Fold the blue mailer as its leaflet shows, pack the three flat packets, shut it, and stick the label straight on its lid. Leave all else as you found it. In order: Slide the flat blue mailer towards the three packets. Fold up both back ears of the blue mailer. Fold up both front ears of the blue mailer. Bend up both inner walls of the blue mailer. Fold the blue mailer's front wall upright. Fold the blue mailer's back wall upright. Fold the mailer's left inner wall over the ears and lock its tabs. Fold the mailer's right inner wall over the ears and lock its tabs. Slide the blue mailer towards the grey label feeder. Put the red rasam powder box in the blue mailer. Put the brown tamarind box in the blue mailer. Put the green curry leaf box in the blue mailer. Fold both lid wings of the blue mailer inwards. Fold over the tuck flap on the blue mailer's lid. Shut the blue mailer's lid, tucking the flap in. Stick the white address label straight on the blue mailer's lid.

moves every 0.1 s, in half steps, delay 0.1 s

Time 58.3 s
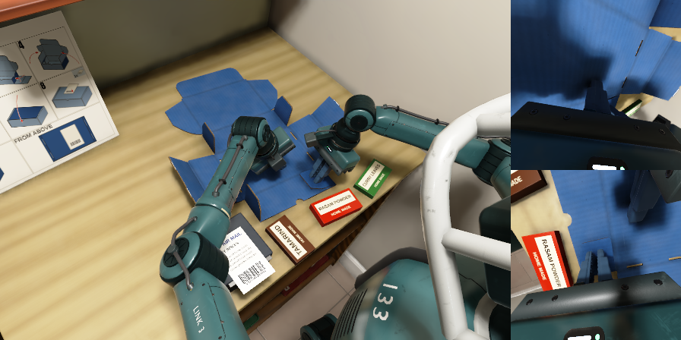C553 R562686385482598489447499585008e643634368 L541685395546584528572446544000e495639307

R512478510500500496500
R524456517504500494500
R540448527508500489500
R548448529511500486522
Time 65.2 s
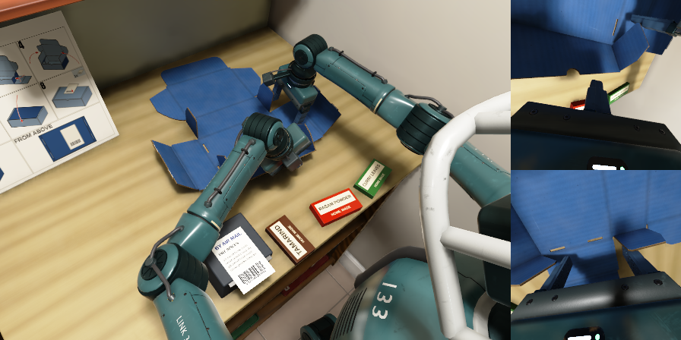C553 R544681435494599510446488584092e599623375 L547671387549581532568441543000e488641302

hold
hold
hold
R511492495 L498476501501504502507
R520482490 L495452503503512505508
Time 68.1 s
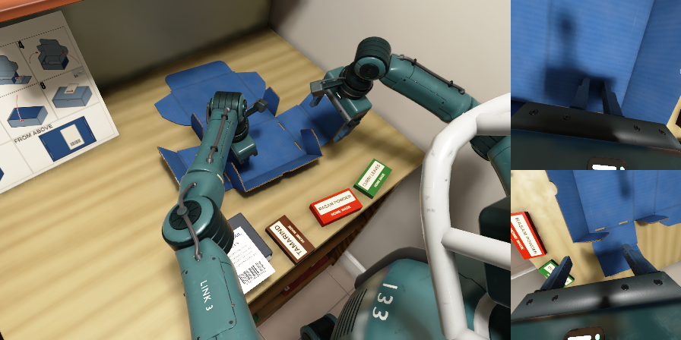C553 R562656405489598517447480583092e637622375 L517686395520597513554500416023e496624314

R508500485502500499500 L526514462
R506500486503500501500 L523514466
L516514478
R501500497 L508514489497500499500
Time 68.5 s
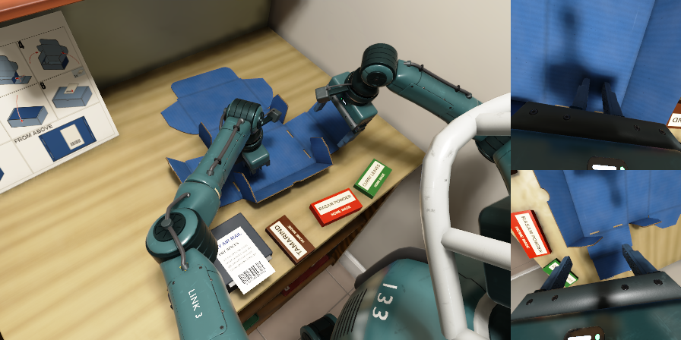C553 R564656402489598518447479582092e640623373 L522686389517598512554501416023e491628311

hold
L500512496
R499504503
R498528505 L500518496
R496556509500498500500 L500526496498498501500
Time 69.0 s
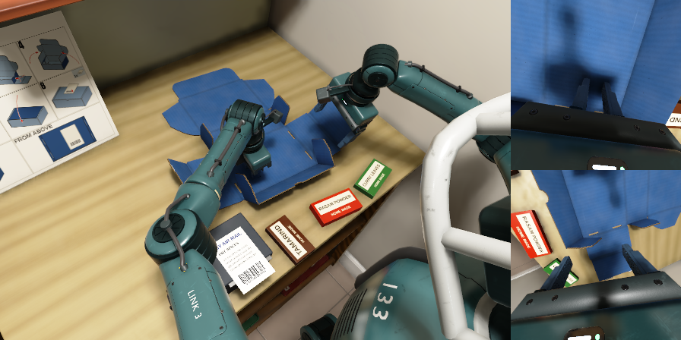C553 R564656402489598518447479582092e640623373 L522686389518598512553500415023e490629311

R495560512 L500528496498496501500
R492544515
R488524522
R482510527
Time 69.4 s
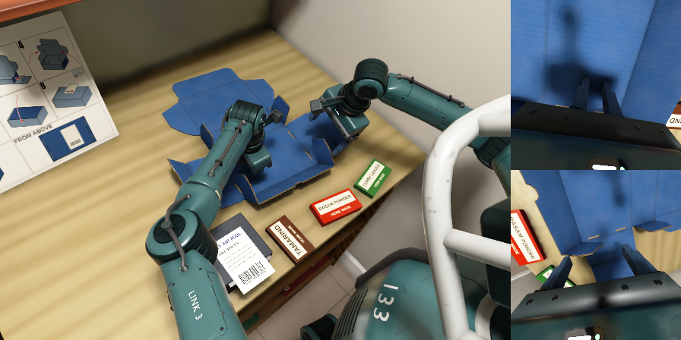C553 R563666404488598518447479582092e640626372 L522686389517598512554501416023e491629311

R482500527
R485500523
R483502529
R477506539
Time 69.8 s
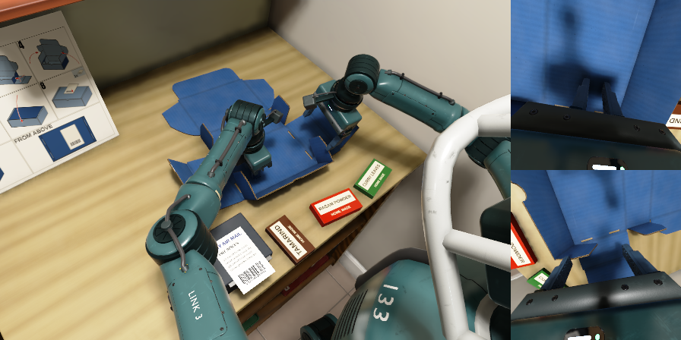C553 R560667408489598518447479582092e636626373 L522686389517598512554501416023e491629311

R473512540500500500500
R477516534 L500526496
R485516523 L500494496
R490514516 L501452497
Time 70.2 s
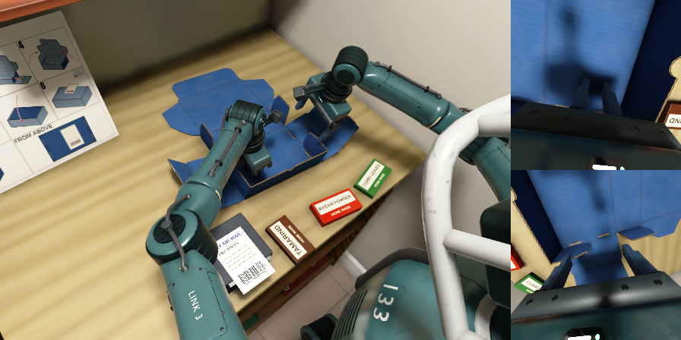C553 R556668415489598517446479582092e629626375 L522686389517598512554501416023e491629311

L512424505503498496500
R499508503 L529424512504500494500
L539438516504500491500
L542442517505500493500
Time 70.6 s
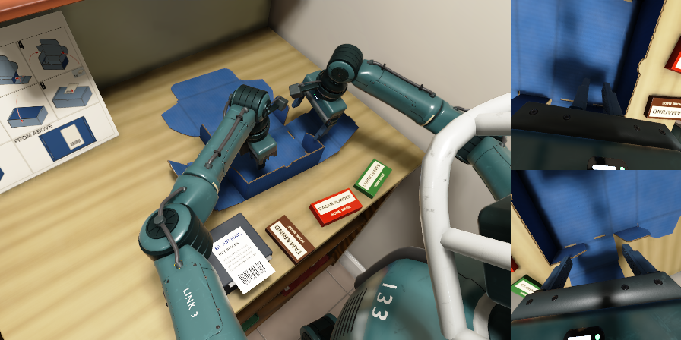C553 R554669417489598517446480582092e627627375 L525674389519597512555500416024e489625312

L546454488502500499500
L554468457496500506500e494490501
L545494452495500507500
L532518466494500505500
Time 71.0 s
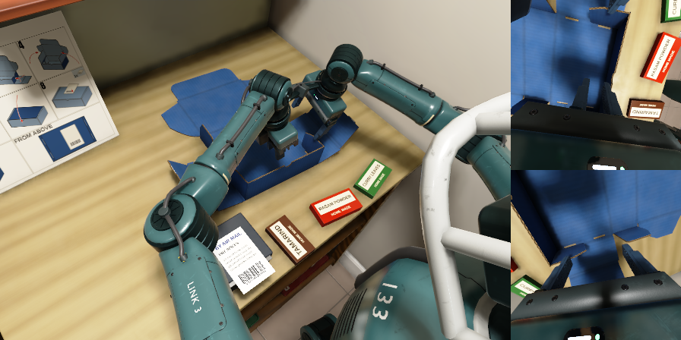C553 R554669418489598517446480582092e627627375 L535664387520597514555501416024e490622313

L516548483
L506572495
L500578500
L500568500
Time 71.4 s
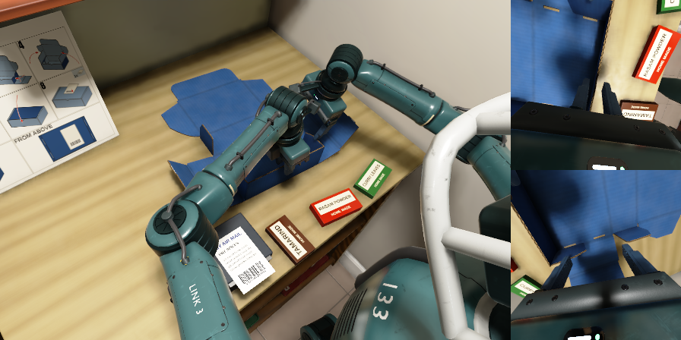C553 R554669418489598517446480582092e627627375 L539672382518598511555500416024e491626312

L500544500
hold
hold
hold
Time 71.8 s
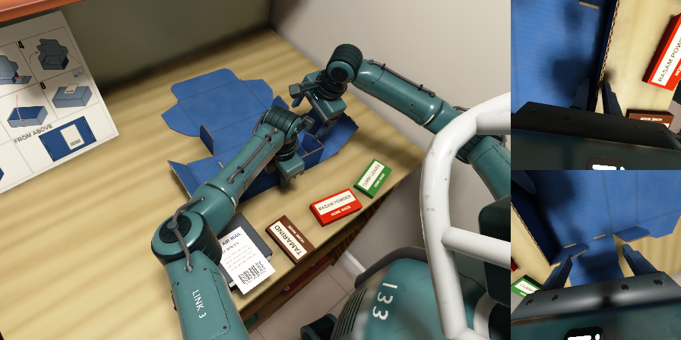C553 R554669418489598517446480582092e627627375 L539682382518598511555499416024e492630311

hold
L499514503500498500494
L501524502
L501520502500498500494
L500508500500500500494
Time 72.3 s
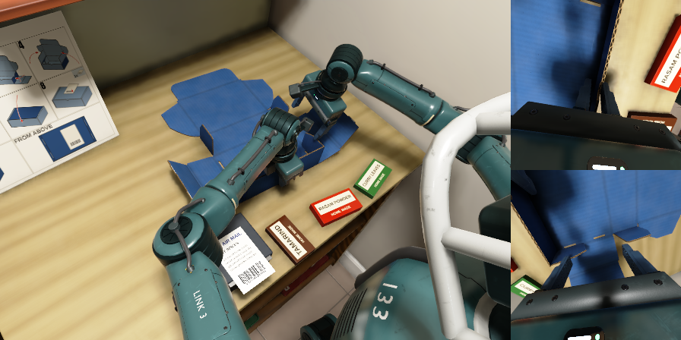C553 R554669418489598517446480582092e627627375 L539684382518598511556500417018e493631310

L500502500500500500495
L500500500500500500496
L500500500500500500497
L498500501500500500497
